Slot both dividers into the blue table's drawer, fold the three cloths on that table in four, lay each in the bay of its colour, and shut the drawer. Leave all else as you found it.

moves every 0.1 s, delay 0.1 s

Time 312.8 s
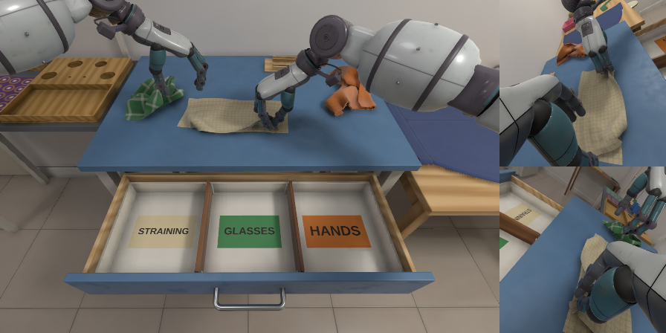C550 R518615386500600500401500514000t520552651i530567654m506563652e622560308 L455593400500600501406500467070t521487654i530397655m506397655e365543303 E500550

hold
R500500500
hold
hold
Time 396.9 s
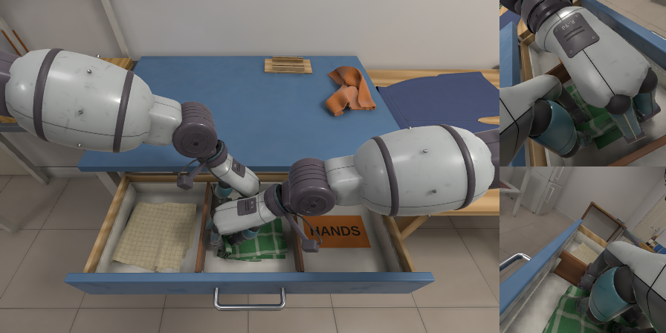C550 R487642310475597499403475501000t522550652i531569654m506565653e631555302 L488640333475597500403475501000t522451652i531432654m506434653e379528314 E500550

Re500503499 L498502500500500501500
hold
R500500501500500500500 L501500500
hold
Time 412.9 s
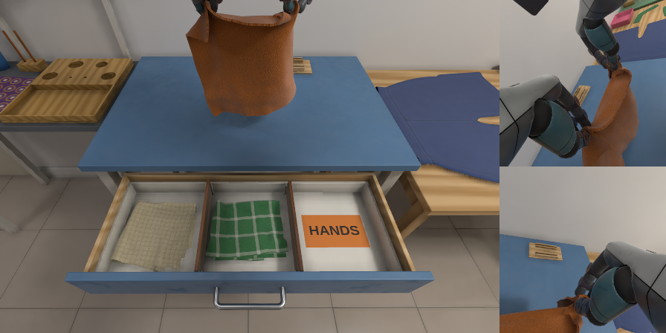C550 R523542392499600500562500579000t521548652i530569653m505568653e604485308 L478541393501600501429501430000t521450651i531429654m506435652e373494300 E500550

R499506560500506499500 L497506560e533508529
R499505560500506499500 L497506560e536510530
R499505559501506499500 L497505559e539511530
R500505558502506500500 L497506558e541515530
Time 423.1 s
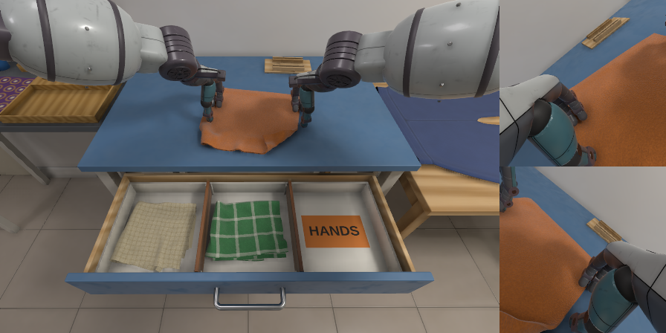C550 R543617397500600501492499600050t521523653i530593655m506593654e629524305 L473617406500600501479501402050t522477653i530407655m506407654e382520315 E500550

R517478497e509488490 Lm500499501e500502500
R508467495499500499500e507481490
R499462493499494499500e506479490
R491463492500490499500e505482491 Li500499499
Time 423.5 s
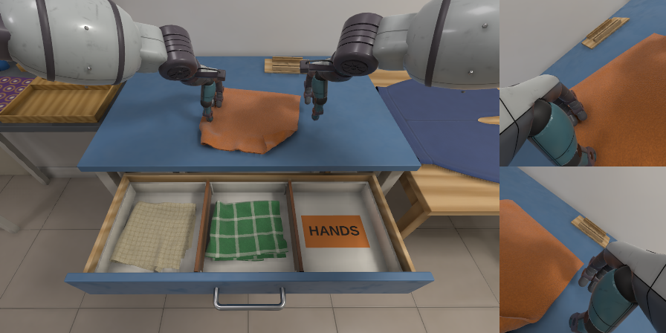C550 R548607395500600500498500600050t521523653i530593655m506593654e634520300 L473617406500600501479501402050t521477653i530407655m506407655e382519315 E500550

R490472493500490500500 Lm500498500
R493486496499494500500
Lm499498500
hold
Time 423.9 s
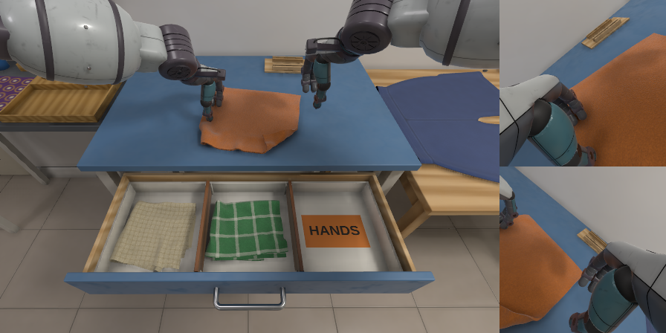C550 R545597393500600501487500599050t521523653i530593655m506593654e635514297 L473616406500600501479501402050t521477653i530406654m506407654e382519315 E500550

Li500500501
R496503501500502500500 Lm500499501
R487509501500508500500
R478516502500512500500
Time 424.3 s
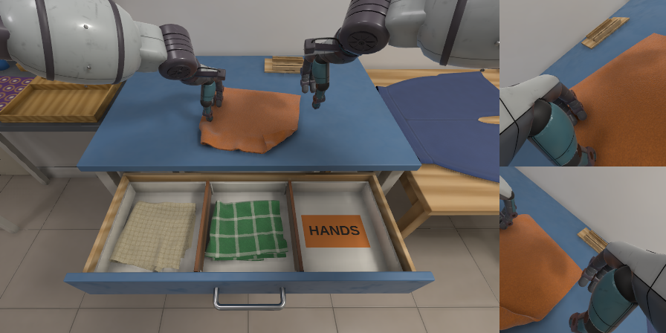C550 R544597393500600500489500599050t521523653i530593655m506593654e635515297 L473616406500600501479501402050t521477653i530407655m505406654e382519315 E500550

R472521502500515500500e473505525
R473524502500515500500e471504525
R478528501500513500500
R485531501500509500500
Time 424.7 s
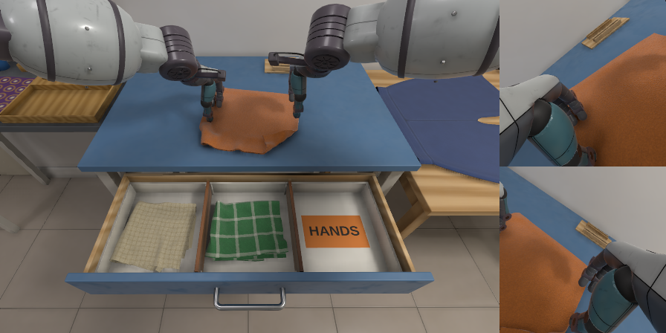C550 R534606393500600500510500600050t521523653i530593655m506593654e625517306 L473617406500600501479501402050t521478653i530407655m506407655e382520315 E500550

R493530501
R498525501e494511506
R500518500 Li499500500
R499511500
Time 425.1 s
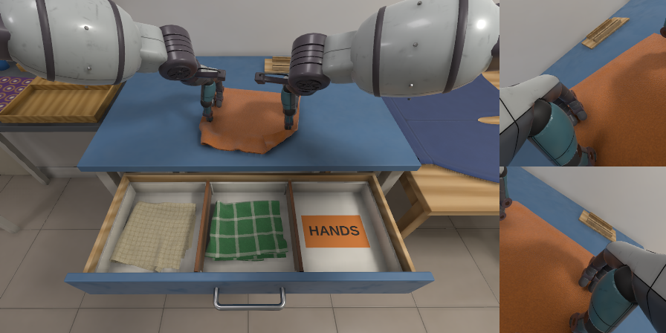C550 R531617393500600500516501599050t521523653i530593655m506593654e620522311 L473616406500600501479501402050t521478653i530407655m506407655e382519315 E500550

R500506500
hold
R500505500
Li501500500
Rt500504500i500497500m500497500 L499505500t500497500i501504500m500503500
R500506500t500507500i500494500m500494500 Lt500493500i500507500m500507500
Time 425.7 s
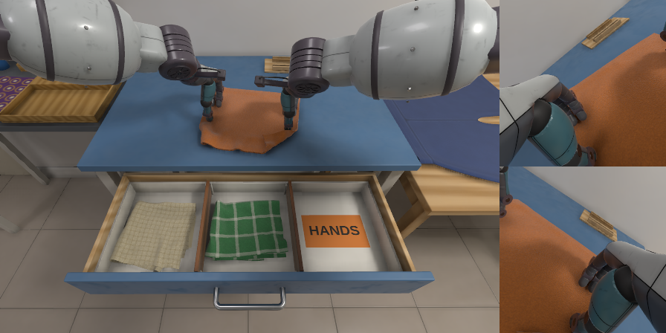C550 R531618394500600500515500599050t521523653i530593655m506593654e619523312 L473616406500600501479501402050t521477653i530407655m506406655e382519315 E500550

Rt500511500i500490500m500491500 L499506500500500500500t500490500i500510500m500510500
Rt501512500i500489500m500489500 Lt500488500i500511500m500511500
Rt501511500i500489500m500489500 Lt500489500i500511500m500511500
Rt501509500i500495500m500495500 Lt500489500i500506500m500505500
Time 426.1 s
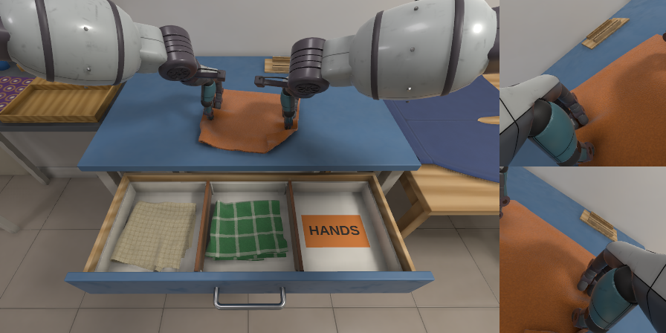C550 R531618394500600500515500599028t521533653i530582655m506582654e619523312 L473616406500600501479501402029t521468654i530418655m506418655e382520315 E500550

Rt500503500i500494500m500496500 Lt500496500i500505500m500505500
Rt500503500m500497500 Lt500495500
Rt501505499i500496499m500498500 Lt501489497i500509498m500505499
Rt502519495i500488496m500494498 Lt503477492i500517494m501508497
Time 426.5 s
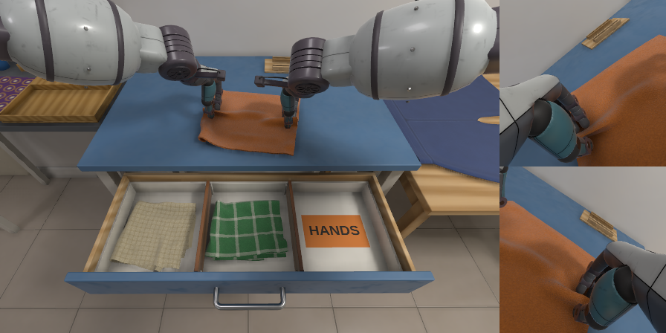C550 R531618394500600500515500599017t521538653i530576655m506576654e619523312 L473616406500600501479501402016t521461654i530424655m506425654e382520315 E500550

Rt503529489i499482493m500491496 Lt503478492i500516494m501508497
Rt502522492i499486495m500492497 Lt501490497i500508497m500503499
R500505500t502515495i500490497m500496499 Lt500495499i499505499m500499501
Rt501511496i500492498m500498500 L500504500t500498500i499503499
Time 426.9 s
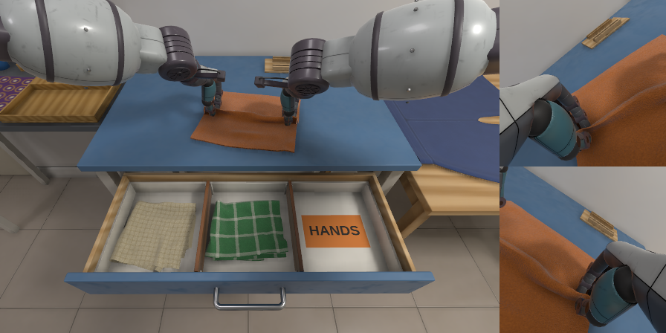C550 R531618394500600500515500599001t522549651i529570653m506570652e619524312 L473617406500600501479501402002t523452651i530430653m506430652e382520315 E500550

Rt501507498i500494499m500499501 Lt499500500i500503500
Rt500504499i500496499 Lt500501501i500502500m500499501
Rt500502500i500497500m500500501 Lt500501501
Rt500506499i500495499m500499500 Lt500497499i500504499m500500501
Rt501513496i500491497m500497499 Lt501491497i500508497m500503499
Rt501514495i500490496m500496498 Lt501486495i500511496m500504498
Rt501514495
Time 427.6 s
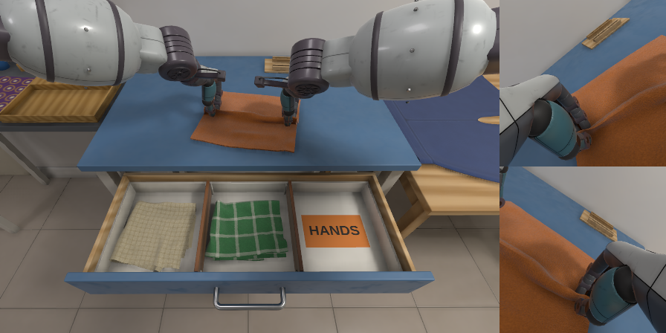C550 R531618394500600500515500599002t522547652i530570654m506570653e619524312 L473617406500600501479501402002t522453652i530431654m506431653e382520315 E500550

R501505500 L499504500
R501503500 L499502500
R500501500 L499500500
Ri499490497
R500497500 L500496500
R500489500 L501488500
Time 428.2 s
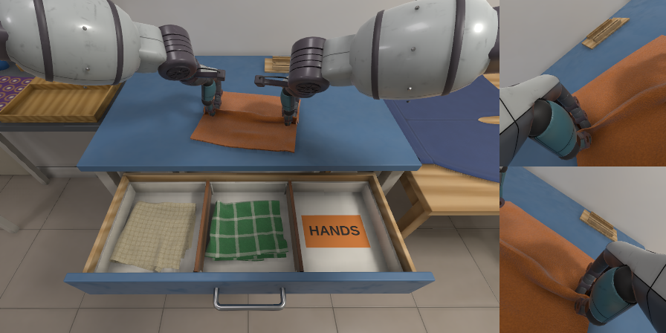C550 R531618393500600500515500599001t522548652i530570654m506569653e620523312 L473616406500600501479501402001t522453652i531431654m506431653e381519314 E500550

R499480500e501488498 L502479500e500486497
R498475500e500485497 L502475500e501482497
R498478500e500487498 L502479499e500487497
L500489499
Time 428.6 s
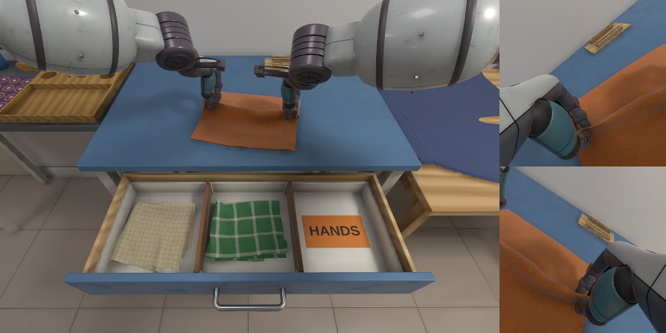C550 R531611393500600500515500599001t522548652i529569654m506569653e620519311 L473609406500600501479501402001t522453652i531431654m506431653e381515313 E500550

L500498500
R500501501
hold
hold
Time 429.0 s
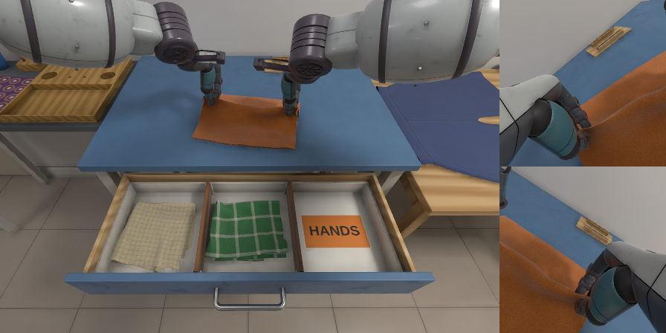C550 R530609393500600500515500599001t522548652i529569654m506569653e620518310 L473607406500600501479501402001t522453652i531431654m506431653e381514313 E500550

hold
R500499499 L499499499
hold
hold
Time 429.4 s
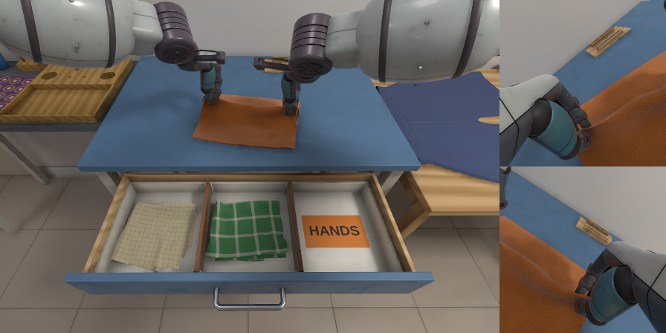C550 R530608394500600500515500599001t522548652i529569654m506569653e620518310 L473607406500600501479501402001t522453652i531431654m506431653e381514313 E500550

hold
R500493499500499500500 L500493497500499500500
R500485499500497500500 L500485493500498500500
R500475498500495500500 L500474489500497500500
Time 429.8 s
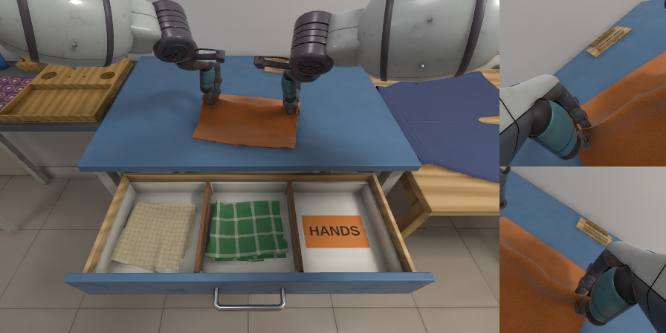C550 R530606393500600500514500599001t522548652i529569654m506569653e620518310 L473605405500600501480501402001t522453652i531431654m506431653e381513312 E500550

R501469496500494500500e507484491 L499468484499496500500e494480490
R501461492500493500500e510479488 L499461477499495500500e492475486
R501457487500492500500e512479485 L499457471500494500500e489475483
R501460479499493500500e514482483 L499460464500495501500e487476481
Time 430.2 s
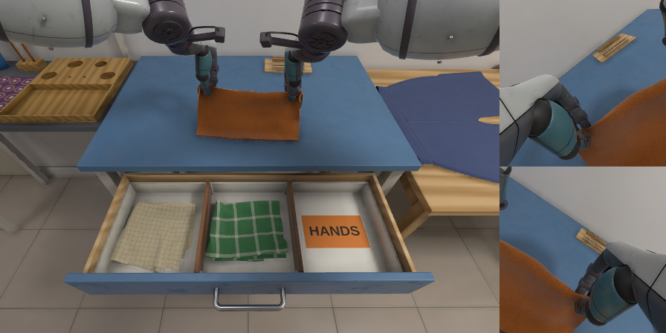C550 R530593391500600500505500600001t522548652i529569654m506569653e623512306 L473591397501600501486501401001t522453652i531431654m506431653e377506308 E500550

R501466471499494500500e516485482 L499467458499496501500e486480480
R501475463500495500500e517488481 L499474453499497500500e484484479
R501482456e518490480 L499482449499498500500e482491479
R500489449499499500500e517493481 L499489445e479505482
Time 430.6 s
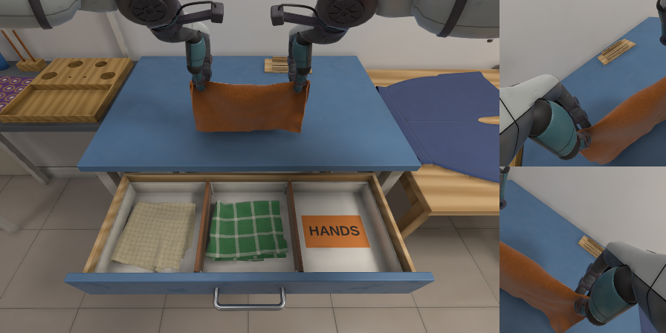C550 R530580379500600501497499600001t522548652i529570654m506569653e630506299 L472579380501600501492501400001t522453652i531431654m506431653e371499300 E500550

R500494446e516495482 L499494443498499501500e479510484
R500500446499499499500e515498484 L499500444e483506485
R500507448e513501487 L500506448e487503487
R500516455499500500500e509505492 L500516456e490505491
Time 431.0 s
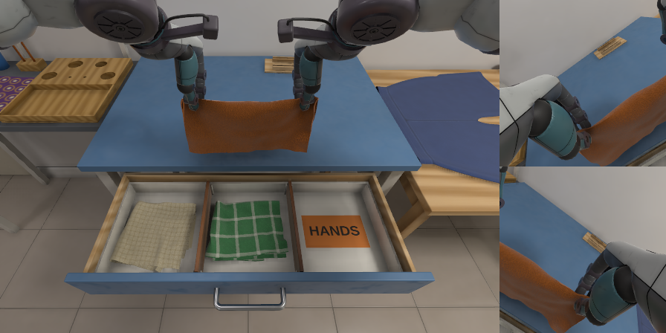C550 R530578357500600501496499600001t522548652i529570654m506568653e637504291 L471576357500600501493501400001t522453652i531431654m506431653e363500292 E500550

R500523467e506508497 L500524466e494508497
R500529484e501512503 L500529484e498511504
R500530502e498513508 L500529501e502513508
R500529520500500500500e494514512 L500529520501500500500e506514512
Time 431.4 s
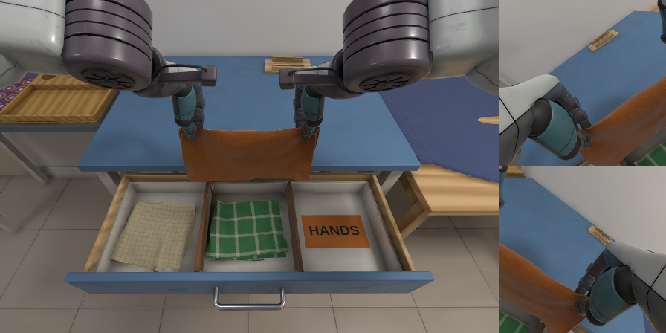C550 R530587346500600500496500600001t522548652i529570654m506568653e640507289 L471585346500600501493501400001t522453652i531431654m506431653e360503291 E500550

R499525535502500500500e491513514 L500526535502500500500e509512515
R499520546504500500500e490512515 L500520546504500500500e511511516
R500516551506500500500e489513515 L500516551506500500500e511513516
R500515553509500500500e489514515 L500516553509500500500e511516516
